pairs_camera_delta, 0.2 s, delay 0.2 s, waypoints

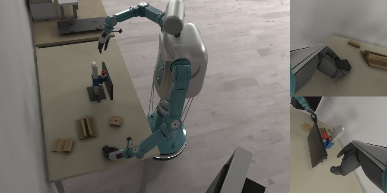R -310 -339 2010, -16 73 66, -47 53 -71, 24, tips 16 19 124, 15 74 126, 7 43 74. L -240 349 1754, -59 -12 80, 74 -47 48, 21, tips 15 -21 125, 15 -71 126, 6 -43 75. Base. Camera 1596, 9 -64 -76

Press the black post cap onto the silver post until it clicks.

R: position x=+0 y=+0 z=+0 grip=+1 thumb thumb_x=+0 thumb_y=+0 thumb_z=+1 index index_x=+0 index_y=+0 index_z=+0 middle middle_x=+0 middle_y=+0 middle_z=-1 | L: position x=+2 y=-13 z=-15 rotation rx=+0.5 ry=+0.3 rz=+0.6 grip=-18 thumb thumb_x=+3 thumb_y=-35 thumb_z=-12 index index_x=+5 index_y=+34 index_z=-13 middle middle_x=+0 middle_y=+0 middle_z=-5 | base forward=+0 left=+0 turn_left=+0.0
